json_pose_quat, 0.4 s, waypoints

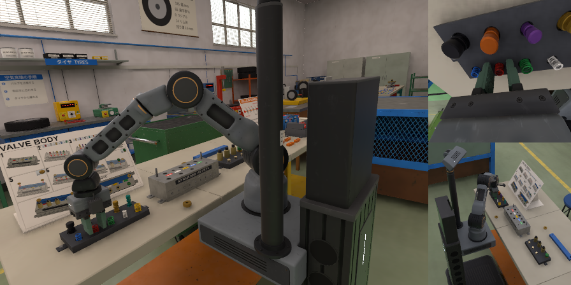R 366 421 888, 1 1 -100, 2 -100 -1, 27. Base. Camera -321 617 1262, 67 -70 -24, -73 -68 -7
{"arm": {"position": [0.366, 0.421, 0.888], "rotation": [0.004, -1.000, -0.012, -0.004], "gripper": 0.027}, "base": [0.000, 0.000, 0.000]}

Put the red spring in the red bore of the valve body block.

{"arm": {"position": [0.366, 0.421, 0.889], "gripper": 0.000}}
